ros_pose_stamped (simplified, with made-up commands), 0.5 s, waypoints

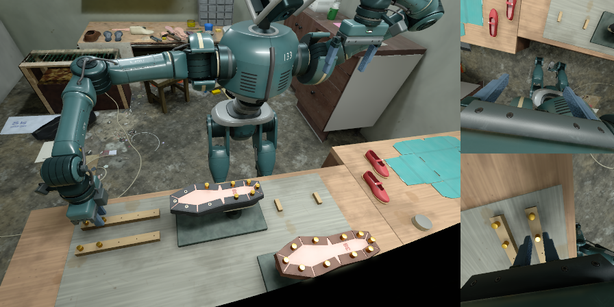R 424 -553 944, 1 0 -100, -100 1 -1, 22. L 245 187 1261, 0 0 -100, 0 -100 0, 110. Base. Camera 775 -298 1541, -65 20 -73, 22 97 7
right_pose: {position: {x: 0.4243, y: -0.5526, z: 0.9435}, orientation: {x: -0.705, y: 0.709, z: -0.003, w: 0.002}}
right_gripper: {position: 0.0225}
left_pose: {position: {x: 0.2452, y: 0.1866, z: 1.2608}, orientation: {x: 1.000, y: 0.000, z: 0.000, w: 0.000}}
left_gripper: {position: 0.1100}
base: {forward: 0.0000, left: 0.0000, turn_left: 0.000}

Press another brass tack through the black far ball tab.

right_pose: {position: {x: 0.4241, y: -0.5523, z: 0.9360}, orientation: {x: -0.705, y: 0.709, z: -0.003, w: 0.003}}
left_pose: {position: {x: 0.2452, y: 0.1868, z: 1.2610}, orientation: {x: 1.000, y: 0.000, z: 0.000, w: 0.000}}
base: {forward: 0.0000, left: -0.0002, turn_left: 0.000}
